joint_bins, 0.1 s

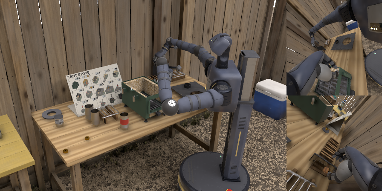R joints 89 82 -85 46 128 -83 -78, 452 -661 862, 6 5 -100, 76 64 8, 52, tips 14 13 124, 21 80 125, 4 81 125, -12 81 122, -28 83 109. L joints 85 27 -58 109 112 -80 -21, 376 -16 989, -4 -9 -100, 28 95 -10, 1, tips 15 -34 124, 17 -55 126, 6 -43 74, -10 -40 66, -21 -39 60. Torso joints 534. Base. Camera 414 1805 1836, 7 -89 -46, -100 -8 1

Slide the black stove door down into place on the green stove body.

128 128 128 128 128 128 128 139 128 128 128 128 128 128 128 128 128 128 128 128 128 128 128 128 128 128 128 128 128 128 0 128 127 128 128 128 128 128 128 128 128 128 128 128 128 128 128 128 128 128
